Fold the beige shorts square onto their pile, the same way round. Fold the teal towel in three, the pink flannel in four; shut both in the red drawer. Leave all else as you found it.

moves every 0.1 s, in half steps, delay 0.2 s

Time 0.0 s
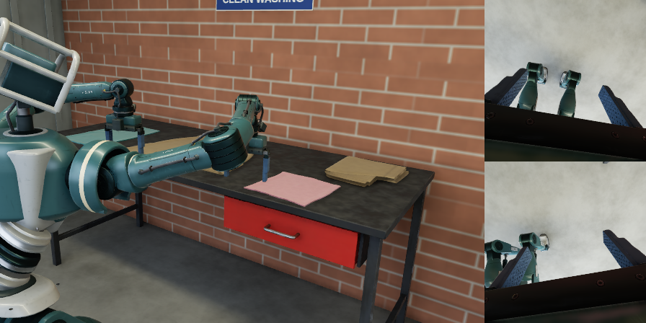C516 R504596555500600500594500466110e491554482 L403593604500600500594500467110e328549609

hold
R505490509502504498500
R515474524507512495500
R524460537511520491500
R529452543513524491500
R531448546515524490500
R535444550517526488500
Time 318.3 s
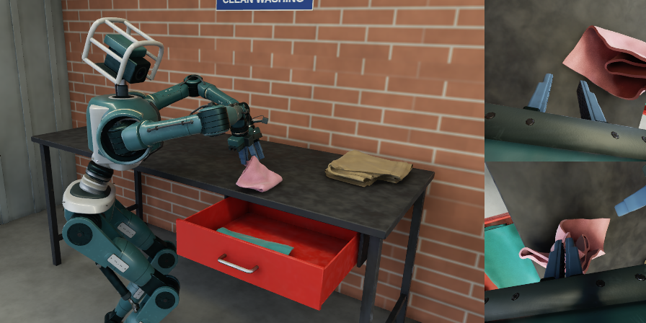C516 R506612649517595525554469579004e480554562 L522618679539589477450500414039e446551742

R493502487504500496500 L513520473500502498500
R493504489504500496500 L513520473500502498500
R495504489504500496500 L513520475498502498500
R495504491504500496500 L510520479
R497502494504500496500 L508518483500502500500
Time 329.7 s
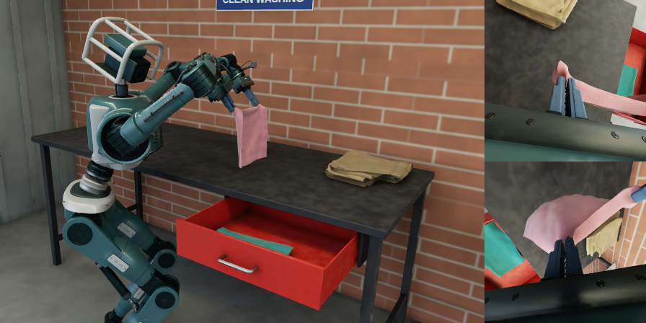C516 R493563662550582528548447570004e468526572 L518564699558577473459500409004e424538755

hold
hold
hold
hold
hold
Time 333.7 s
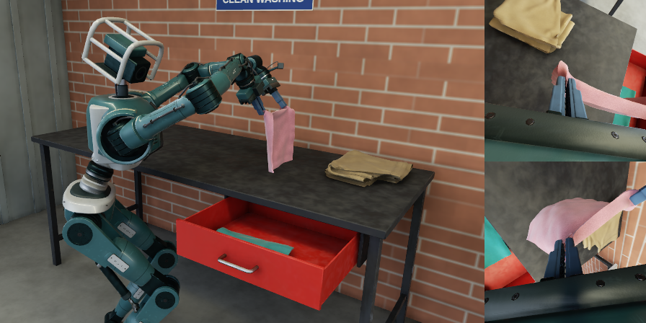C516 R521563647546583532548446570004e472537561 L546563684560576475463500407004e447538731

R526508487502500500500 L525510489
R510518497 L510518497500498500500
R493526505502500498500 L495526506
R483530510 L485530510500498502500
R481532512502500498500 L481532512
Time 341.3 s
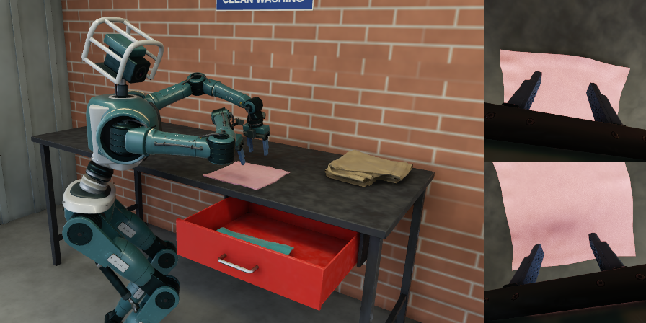C516 R496617664525591533585496447070e485579572 L522618702513598516580499439070e452548733

R500500500500500500500
hold
L500502500
R500508498 L498508500
R500516496 L498518500
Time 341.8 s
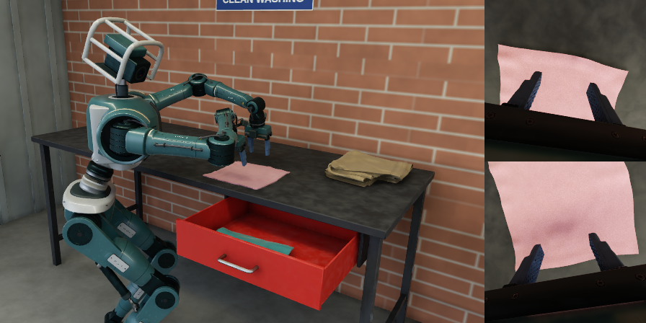C516 R497617664523591534582500443070e485579572 L523617702512598517582500443070e452548731

R500522496 L500524498
R500526498 L500528498
R502528496 L500528498
R502530496 L500530498
R502530496 L498532498
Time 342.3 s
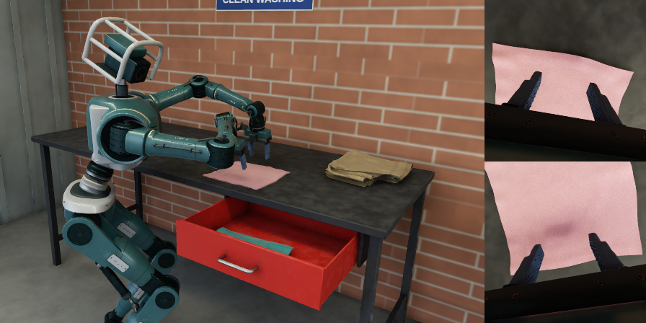C516 R497621664523591534582500443070e484582571 L522622701512598517582500443070e453551731

R502530496 L498532500
R502528496 L500528500
R500526496 L500526498
R500524496 L500524498
R500520496 L498520498
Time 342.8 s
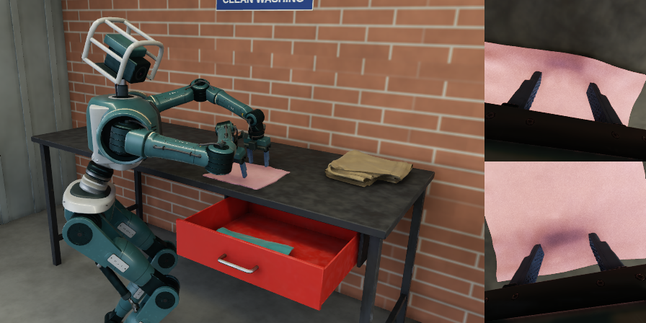C516 R498630663523591534582500443070e484586569 L522631701512598517582500443070e455555731

R502512498 L500512498
hold
L500506500
hold
R500504498500500500490 L500504500500500500490
R500504498500500500490 L500506500500500500490
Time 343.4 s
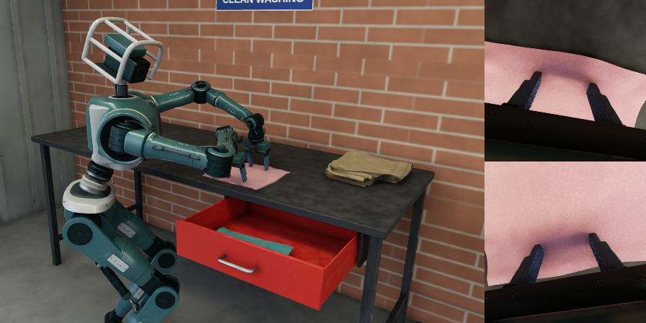C516 R498633662523591534583500444070e483588569 L522634701512598517582500443070e455556731

R502504500498500502490
hold
R500504500500500500503
hold
R500504500500502500490 L500506500500500502494
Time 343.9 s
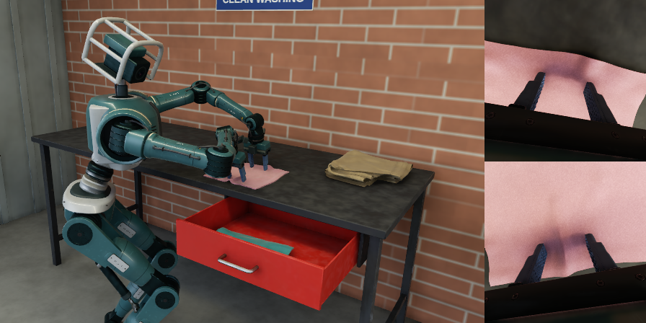C516 R498633662523591533583500444060e483588569 L522634701512598517582500443060e455556731

R500504500500502502490
hold
L500506502500500500500
R502504500498500500493 L498506502500500500492
hold
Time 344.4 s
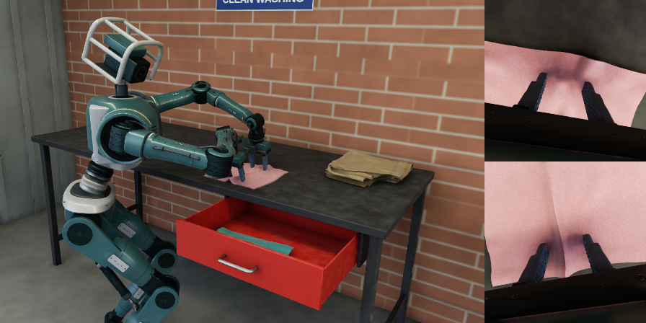C516 R498633662523591534582500443053e483588569 L522634701512598517582500443054e456557730

R500504500 L500506500
hold
hold
R500504500500500502493 L500506500500500500493
hold
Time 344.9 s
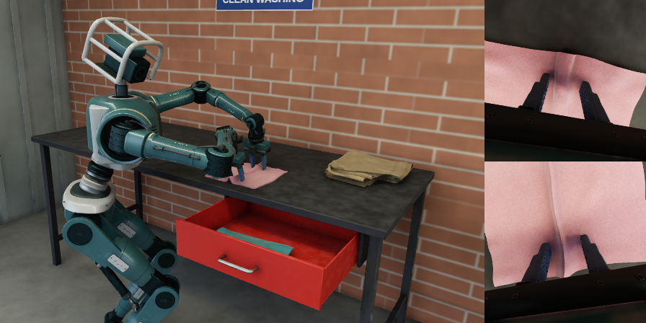C516 R498633662524591533582500443046e483588569 L522634701512598517582500443046e455557731

hold
hold
R500504498500500500492 L500506500500500502492
hold
R502504500 L500506500500500500500
hold
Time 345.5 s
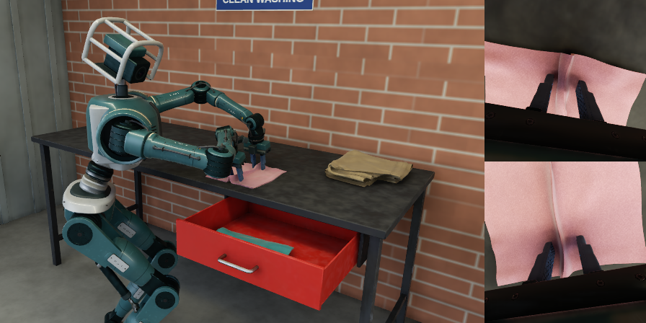C516 R498633662523591534582500443032e483588569 L522634701512598517582500443032e455557731

hold
R500504500500500500493 L500506502500500500493
hold
hold
hold
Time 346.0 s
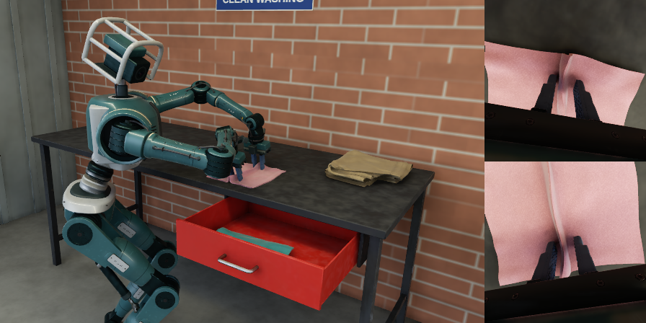C516 R498633662523591534582500443025e483588569 L522634701512598517582500443025e455557731

R500504500498500502493 L500506502500500502492
hold
L500506500
R502504500500500500500
R502504500500500500492 L500506500500500500493
hold
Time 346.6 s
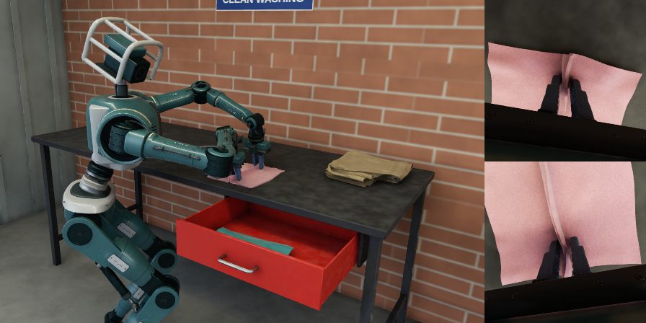C516 R498633662523591534582500443018e483588569 L522634701512598517582500443017e455557731

hold
hold
R500504500500500500495 L500506502502500500495
R500504500500500500495 L500506502502500500495
hold
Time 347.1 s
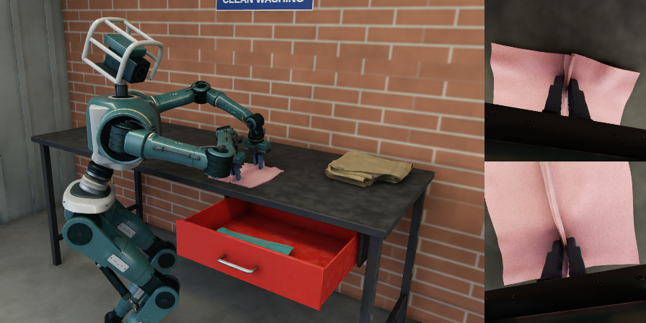C516 R498633662523591534582500443006e483588569 L522634701512598517582500443007e455557731

hold
hold
R500504498498500502490 L498506502500500502490
hold
hold
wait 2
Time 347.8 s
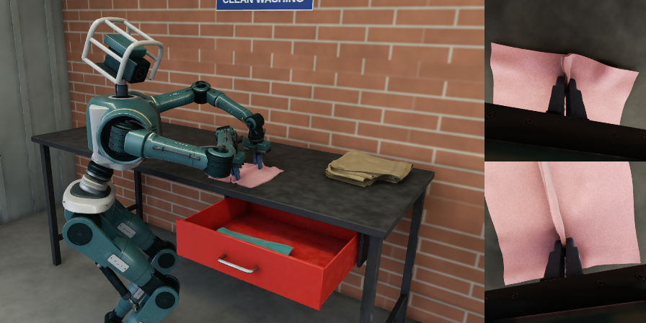C516 R498633662523591534582500443005e483588569 L522634701512598517582500443005e455557731

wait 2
R502494498 L500494502
R502482498 L500484500
R502472500 L502472500
R500466500 L502466500
R500464498 L502464500
R502464498 L502464498
R504464498 L502462498
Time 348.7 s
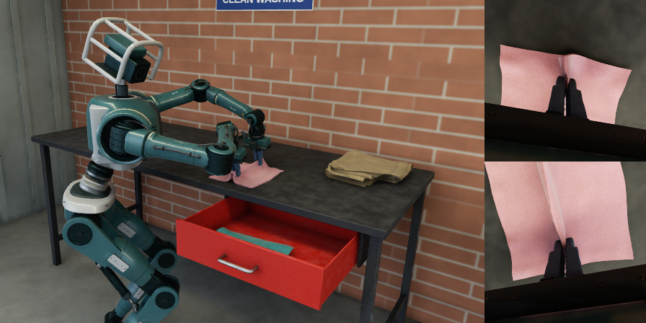C516 R498628662523591533582500443005e484586569 L522629701511598517582500443005e455554731

R504462496 L504462496
R506460497 L506460497500500498500e497478492
R507460495500500498500 L507460495e497478492
R509458493 L509458493498500498500e499482490
R511458489498500498500 L513458491
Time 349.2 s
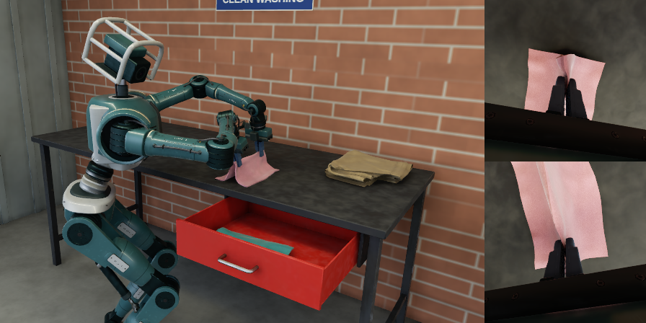C516 R500617661523592533582500443005e484581569 L523619700512598517582500443005e454549730

R515460488 L515460488498500498500
R518464486498500498500 L516464486
R518470484 L518468486498500498500
R518474486498500498500 L520474486498500496500
R520480486498500496500 L520480484498500496500
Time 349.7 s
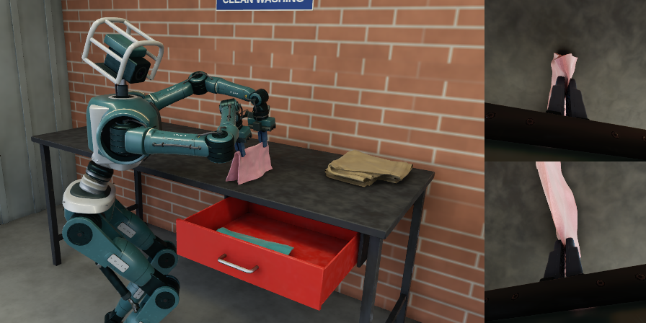C516 R503606658525591532582498443005e484575568 L527607697513598516582498443005e454546726

R522484482496500496500 L522484484498500496500
R522490480496500496500 L522490482498500496500
R518494484 L520496486496500496500
R505504494496500496500 L507504495496500496500
R489512507496500496500 L491512505497500494500
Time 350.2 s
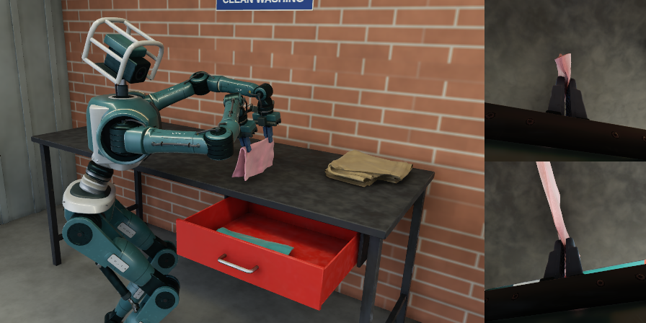C516 R508601654527591531582495444005e484572565 L531602693516598514582495443005e456546720

R478518514496500496500 L481516512497500494500
R476518514497500494500 L476518515497500494500
R476518515495500493500e504494519 L474518515495500493500
R474516517493500491500 L474514517493500491500
R470514521493500489500 L472512519493500491500
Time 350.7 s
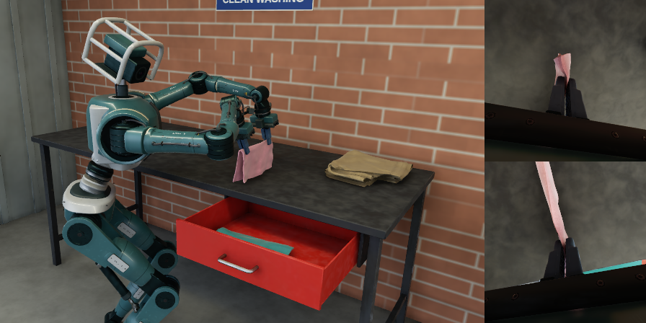C516 R506604655531591528582489444005e484573567 L530605694521597511582489443005e453545727

R470514521493500489500 L470514521493500491500
R470512521493500489500 L468514521493500489500
R468516521493500489500 L467516523493500489500
R467518523491500489500 L467518523491500489500
R467518523491500491500 L468520521491500489500
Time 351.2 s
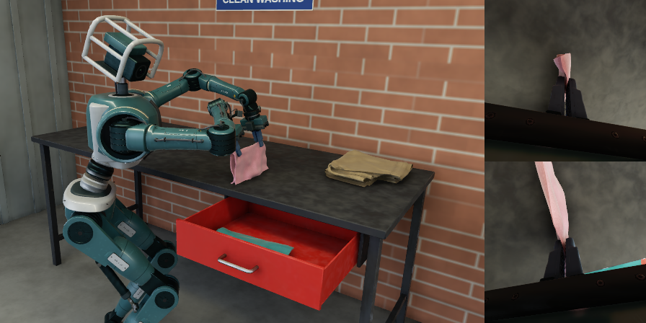C516 R498608661539589523580479445005e485571574 L522609699529595506580478444005e445544740

R468520521493500491500 L468520521493500491500
R470522519495500489500 L470522521493500491500
R470524519493500489500 L470524519493500491500
R470524521493500491500e497498542 L470526519495500491500
R472526519495500493500e496500540 L472526517495500493500e465516526
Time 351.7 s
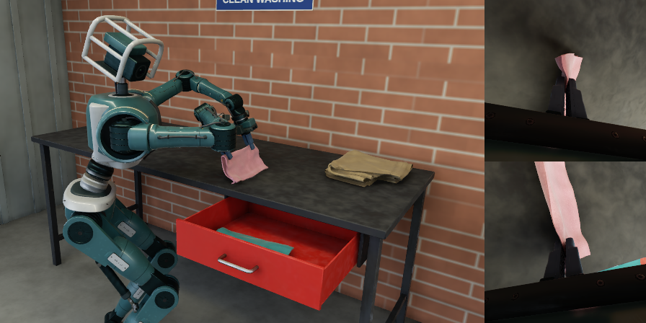C516 R489614666548586517578468446005e486572586 L513615705538592499578467446005e435547753

R474526517495500493500 L474526515493500493500e467514525
R476524515495500493500 L478522516495500493500
R478526516495500493500 L478526516497500494500
R480526514497500494500 L480526514497500494500e476528521
R483524512496498496500 L481524512496500496500e476532521
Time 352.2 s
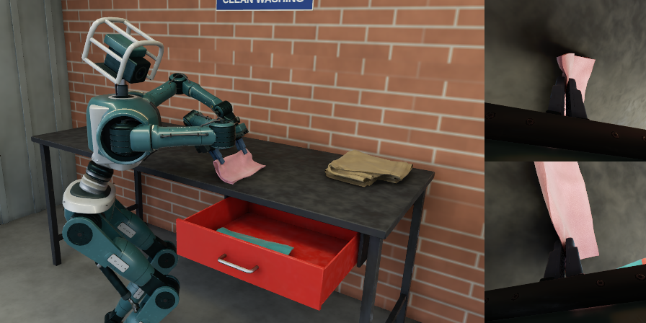C516 R482620671553584513575460448005e484573597 L506621710544590495575460448005e425552760

R483522510496498496500 L485522510496500496500e478532520
R485520508 L489520509496498496500e482522514
R491512505498500498500 L491512505
hold
hold
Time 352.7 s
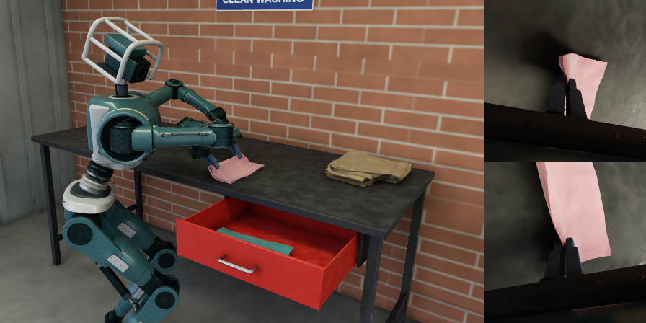C516 R477627675557582510574455450005e483576604 L501628713548587492574455450005e420559765

hold
R500498502500500500510 L500498500500500500510
R498496502500500500521 L498496502500500500521
R496496504 L496496504
R496494504500500498522 L494494503500500498521
R496492504 L494492503
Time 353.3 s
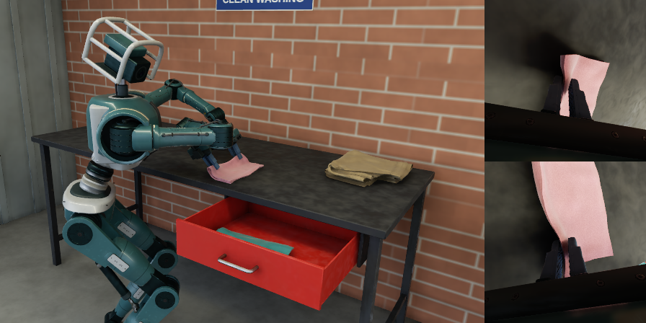C516 R477628675557582510574455450011e483576605 L500629714548587492574455450012e419559766

R494490503500500500514 L496492504500500500514
R491488505500500502500 L493488505500502502500
R493486505502500504509 L493484505502502504509
R493480505504500504500 L493480505504500504500
R494476503504500504506 L494478503504500504506
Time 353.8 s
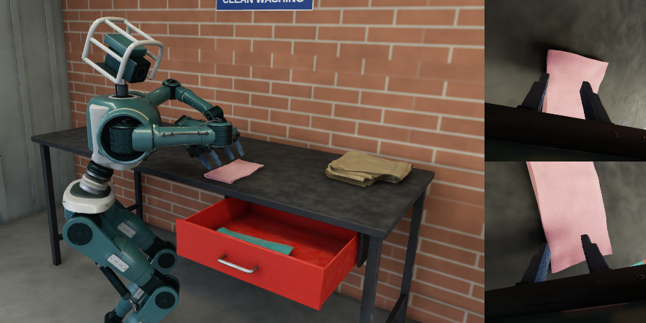C516 R475625676557582510574455450048e482575607 L499626715548587492573455449048e416559767

R494472503504500504500 L494472503504500504500
R498470502503500506500 L496468504503498506500
R508476497501492508500 L496476502497492508500
R519484490497482510500 L496484502489484507500
R524488485493476509500 L496490500483480504500
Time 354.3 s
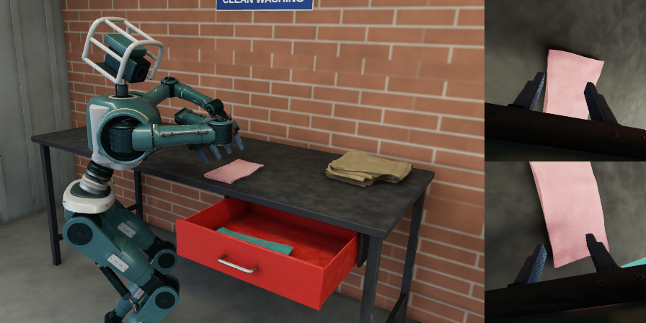C516 R473618677553584513576460448062e482573606 L497619716544590495576460448062e415556766

R526488485493474509503 L496488500481478504503
R528490487493474509500 L496488500481478506500
R530490487493472511500 L496490498479478506500e492496501
R529490489493472511500 L496490496479476506500
R529492491493472511500 L496490496479474508500
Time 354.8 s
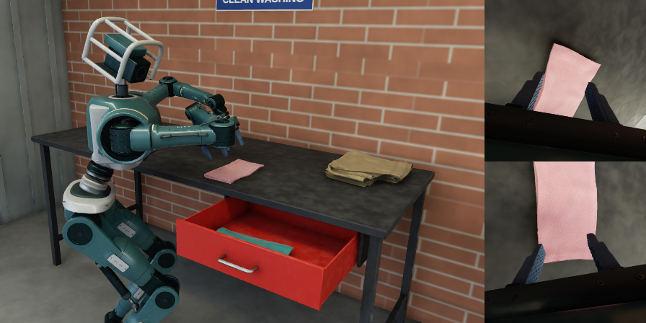C516 R480614674542589518588465468065e485571594 L496615716541591489585458469065e413556767

R529494493493470513500 L496492496479474508500
R527494493493468513503 L495494493477474508503
R525496495493468513500 L495494493477474506500
R522498498491468511500 L497494494477472506500
R522500500491466509500 L497496492477472508500
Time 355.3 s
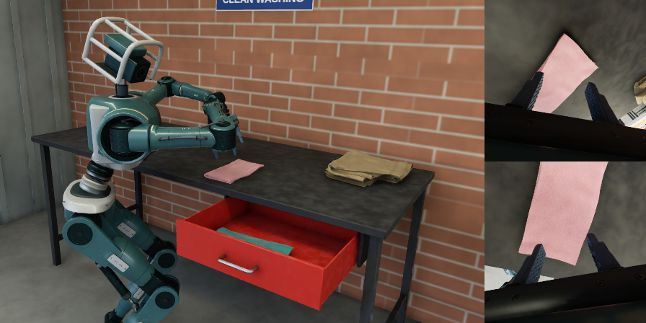C516 R487612671525595521597475497068e486572586 L495613715538590480592461500068e411556768

R520500502493464507500 L497498490479472508500
R520502504493466507500 L495500487481470508500
R521504508491466505500e498492516 L494502483483468508500
R523506513492466503500 L494504479483468508500
R525506513494466503503 L495506475483470506503e504492496
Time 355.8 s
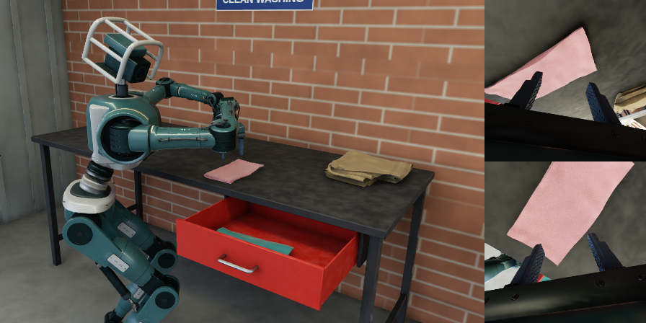C516 R493612671511598520595484527068e486573587 L494612712539588473591469529068e409558769

R523506515494466503500 L493506471483472506500
R524508517494466503500 L493506469485472508500
R522510519494468503500 L491510469485472508500
R522510519494470503500 L492510467485472506500
R520510520494472501500 L492510467485474506500
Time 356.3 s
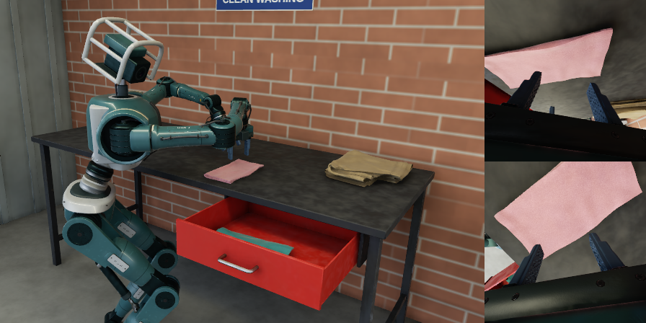C516 R500614675500599513580492559071e485572595 L492613705541586471578484560071e411557768

R518512520494472501500 L493510469487474507500
R518512520496474504500 L495510469487476505500
R516510520496478504500 L495510471489480505500
R509506513498488500500 L496506483494488503500
R502502504500496498500
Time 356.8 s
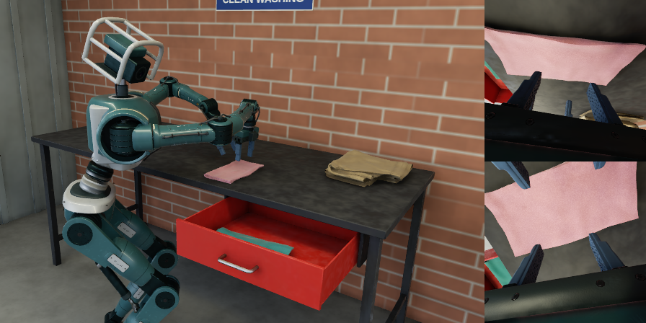C516 R505617681493600506561499579071e482572608 L490616696543585470561497579071e415556767

hold
hold
R502508500 L500508500
R502516500 L500516500
R502522500 L500524500
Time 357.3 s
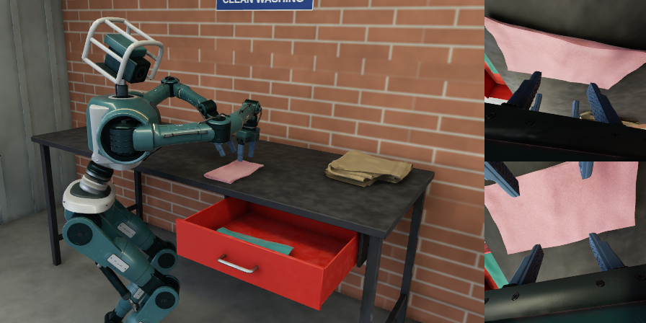C516 R506618682493600505557500582071e481572611 L489617694544585470557500582071e416556766

R500526500500498500500 L498526500e504500498
R500528500 L498528502500498500500
R500528500 L500526500
R502528500 L498530502
R502528500 L500528502
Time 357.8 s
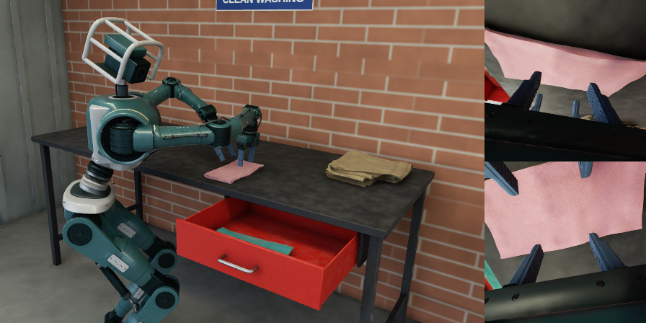C516 R507624682493600505556500583071e481576611 L489623694544585470556500583071e417557766

R500526500 L498528500500498500500
R500526500500498500500 L498526500
R502524500 L498524500
R500518502 L500518502
R500510500500500500497 L500510502500500500497
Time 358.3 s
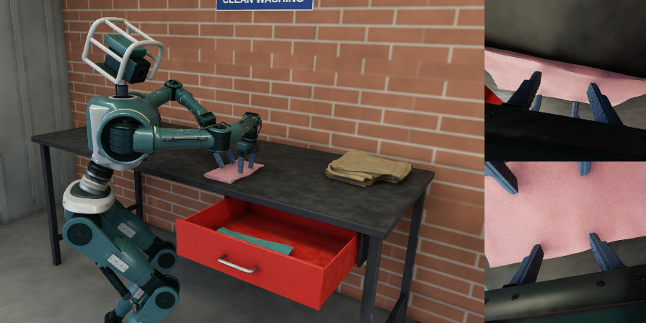C516 R507631682493600505556500583071e480580611 L489631694544585471555500583071e419560766

R500506500
L500504500
hold
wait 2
R500504500500500500493 L500504500500500502493
hold
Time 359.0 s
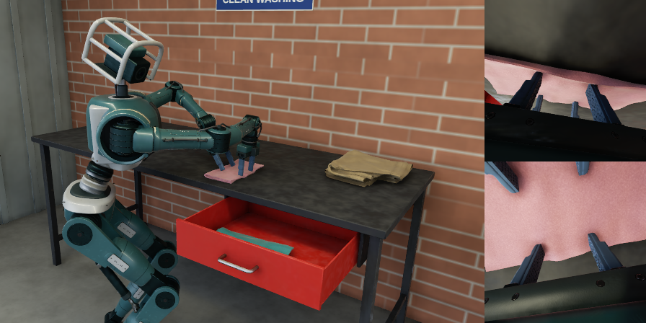C516 R507633682493600505555500583068e480581611 L489633694545585471555500583068e419561766

hold
hold
R500506500500500500493 L500502502500500500493
hold
L500504500
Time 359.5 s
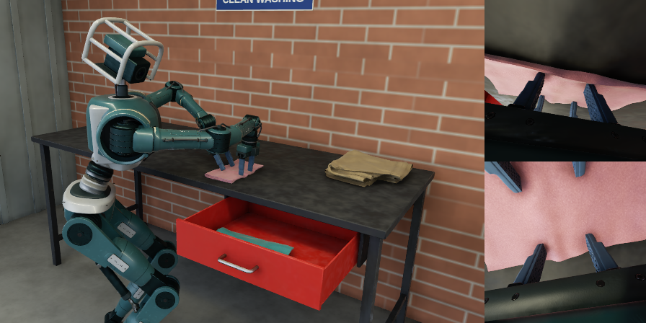C516 R507633682493600505555500583057e480581611 L489633694544585470556500583057e419561766

hold
R500504500500500500492 L500504500500500502492
hold
hold
hold
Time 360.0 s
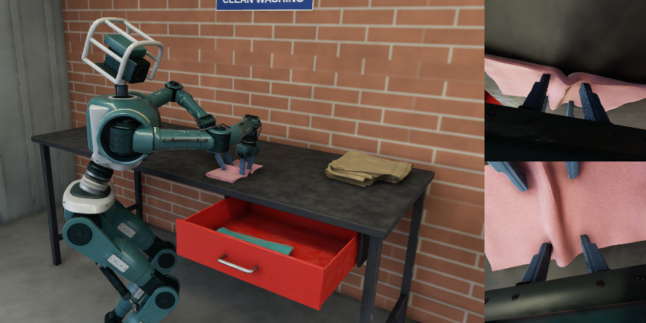C516 R507633682493600505555500583046e480581611 L489633694544585470556500583046e419561766

R502506500500500500493 L500504502500500500493
hold
L500504500
hold
R500504498500500500492 L500504500502500502492
hold
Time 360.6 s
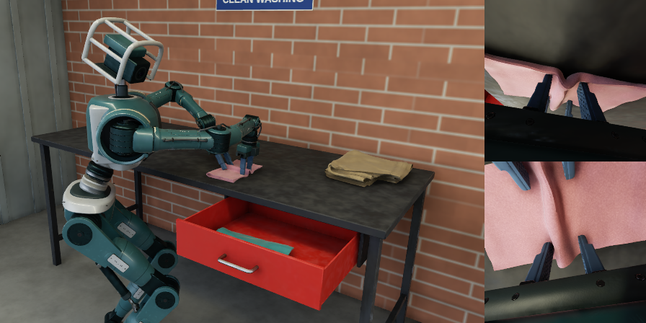C516 R507633682493600505555499583040e480581611 L489633694545584470556500583039e419561766

hold
hold
R502506500498500502493 L500504502500500500493
hold
R500504500500500500500
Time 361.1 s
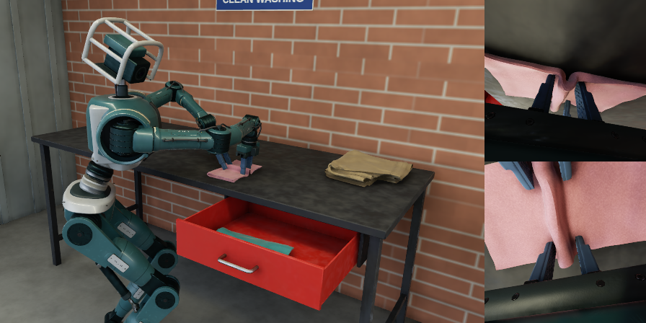C516 R507633682493600505555500583027e480581611 L489633694544585471556500583027e419561766

hold
R500506500500500500492 L500504500500498502492
hold
L500504502
hold
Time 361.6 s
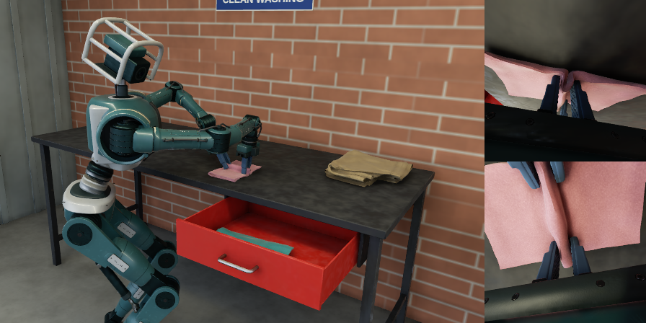C516 R507633683493600505555500583018e480581611 L489633694545584470555500583018e419561766

R500506498500500500492 L500504502500500500492
hold
L498506502502500502494
L498506502502500502494
R502506500498500500494 L500506502500500502495
R502506500498500500494e498496502 L498506502500500502495
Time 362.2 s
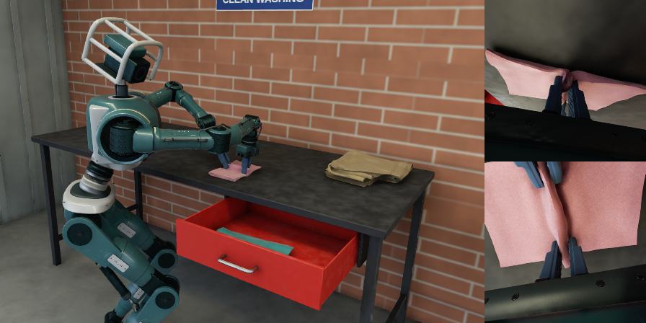C516 R507633682493600505555500583013e480581611 L489633694545584470555500583010e419561766

R502506498500500500495e502496500 L498506502502500502495
R502506498500500500495
R502504498500502500495
hold
hold
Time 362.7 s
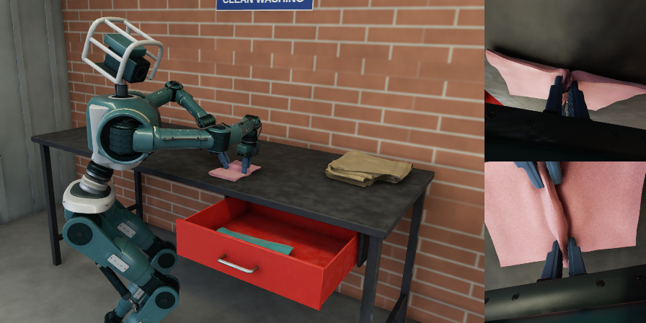C516 R507633683493600505555500584010e480580612 L489633694545584471555500583009e419561766

R502506498
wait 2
R502492498 L498494502
R502480498 L498482502
R502472498 L500472500
R502466498 L500466500
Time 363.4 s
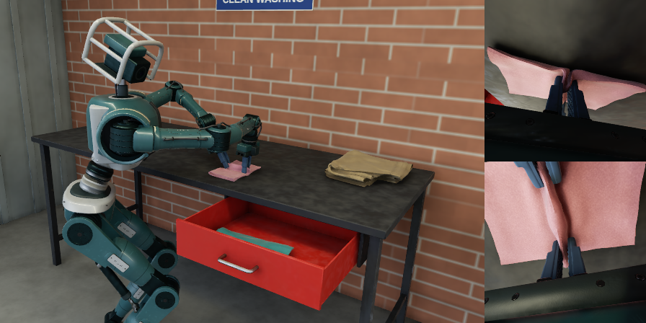C516 R507632682492600505555500583010e480580611 L489632694544585471555500583009e419561766

R502462498 L500464500e490478501
R502462500 L500464500
R504460500 L500462500
R504460498 L500460500
R504456496502502498500 L502456498500502500500
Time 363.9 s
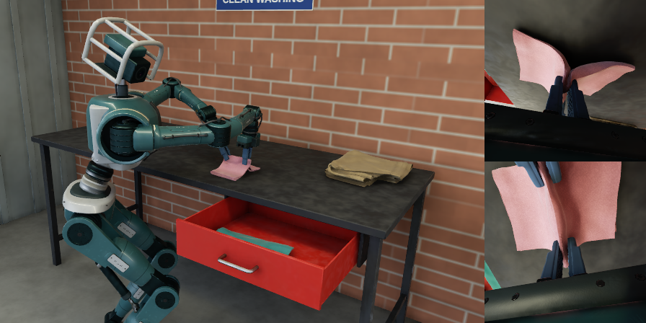C516 R507622682492600505555500583010e480575611 L489622694544585471555500583009e417557766

R507452493502504496500 L504454496502504498500
R509450489502506496500e504470486 L507452493504506498500
R512450485504506498500e504468480 L509450489504506498500
R514452481504506498500 L513454487504506498500
R515458477502508496500 L516460486504506498500
